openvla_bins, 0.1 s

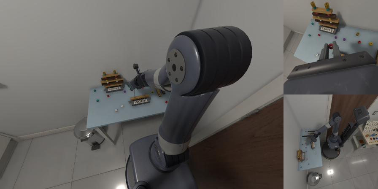R -80 -72 694, -52 4 86, 69 -57 44, 16. Base. Head -14 53. Camera 719, 0 -61 -79

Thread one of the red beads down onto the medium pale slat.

134 129 128 128 130 131 0 128 128 128 128 128
